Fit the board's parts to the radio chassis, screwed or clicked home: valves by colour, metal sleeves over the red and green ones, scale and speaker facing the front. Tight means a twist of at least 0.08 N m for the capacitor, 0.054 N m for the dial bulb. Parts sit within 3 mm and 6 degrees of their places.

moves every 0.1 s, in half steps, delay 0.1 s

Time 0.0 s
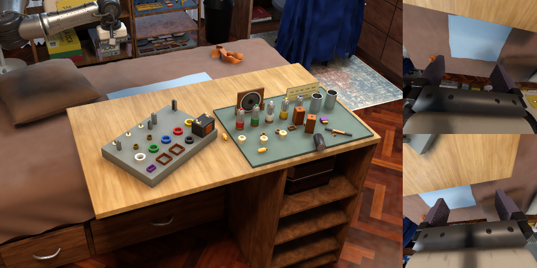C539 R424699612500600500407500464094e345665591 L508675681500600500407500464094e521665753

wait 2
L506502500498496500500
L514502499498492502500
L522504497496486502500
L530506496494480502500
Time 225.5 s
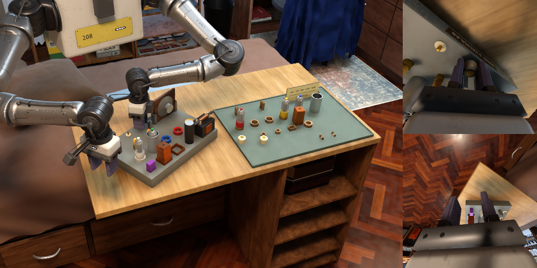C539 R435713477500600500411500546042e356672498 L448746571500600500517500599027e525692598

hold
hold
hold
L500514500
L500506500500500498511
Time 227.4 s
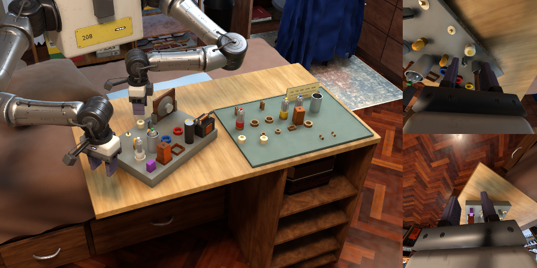C539 R435713477500600500411500546042e356672498 L450727571500600500503500600044e528683596

L563462510502464500500
L575488511500462500500
L585500513500462500500
L601508516500462500500
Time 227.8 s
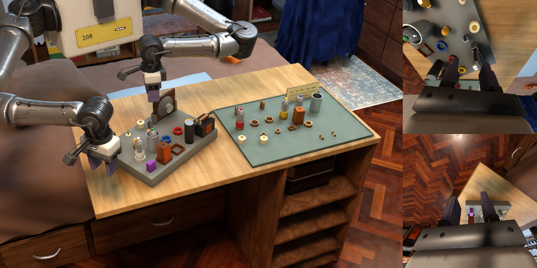C539 R435713477500600500411500546042e356672498 L462717573500600500477500597044e537677605

L609512517500462500500
L615514517500462500500e545480613
L615512517500462500500
L615512517500462500500
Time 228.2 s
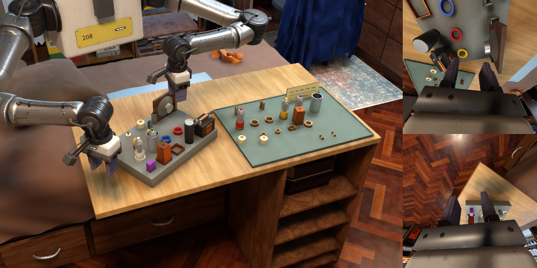C539 R435713477500600500411500546042e356672498 L484719576500600500451500587044e548675628

L613512517500462500500
L613512517500462500500
L613512519500464498500
L615512517500464498500
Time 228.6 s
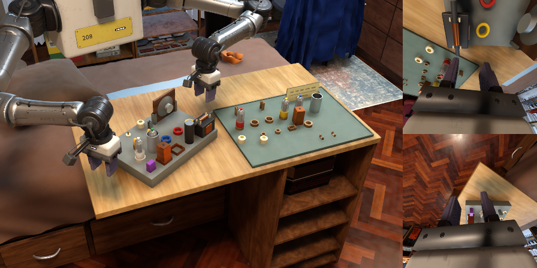C539 R435713477500600500411500546042e356672498 L508721579499600500430500571044e552671648

L615512517500462498500
L615512517500462500500
L613512517500462500500
L613512517500462500500e498488532
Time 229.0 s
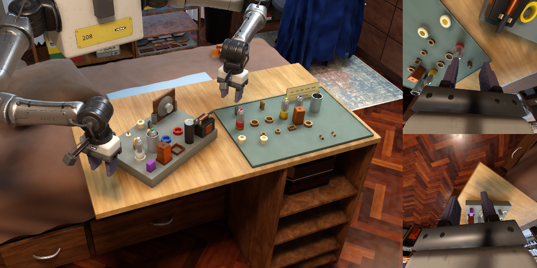C539 R435713477500600500411500546042e356672498 L531724583500600500413500550044e552669661

L615512517500462498500e499484522
L613512517500464498500e499490516
L615510517500464498500
L613512517500462500500
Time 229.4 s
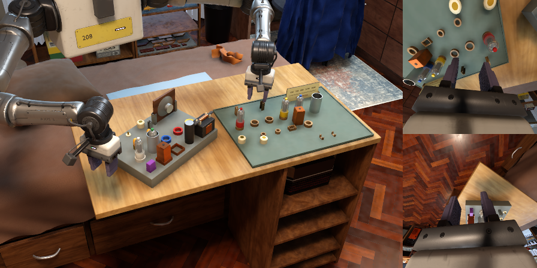C539 R435713477500600500411500546042e356672498 L555726586500600500403500525044e552666667

L613512517500462500500
L611512515500462500500
L605514515500464498500
L585522511500470498500
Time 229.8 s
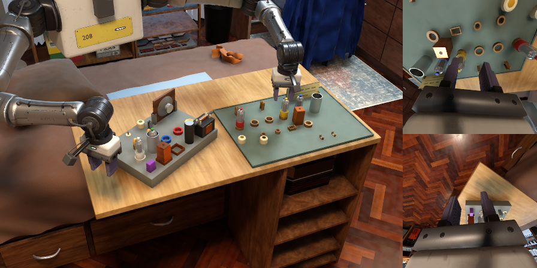C539 R435713477500600500411500546042e356672498 L579729590499600500400499498044e552667666

L563532508500478498500
L538542504500488500500
L518544501
L506530500
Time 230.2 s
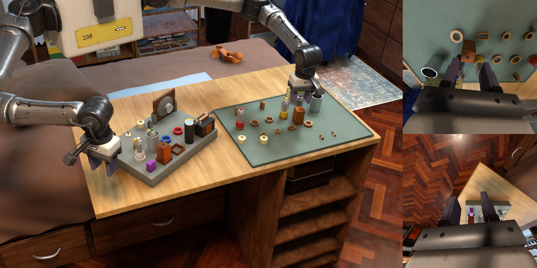C539 R435713477500600500411500546042e356672498 L593734592500600500402499482044e552670661

L500512500
hold
hold
hold
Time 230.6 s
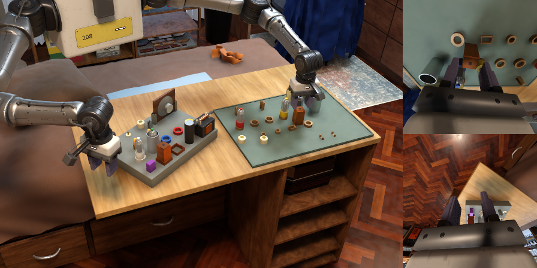C539 R435713477500600500411500546042e356672498 L594738592500600500402500482044e552672659

hold
L500500498
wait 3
L498520498
L498538498
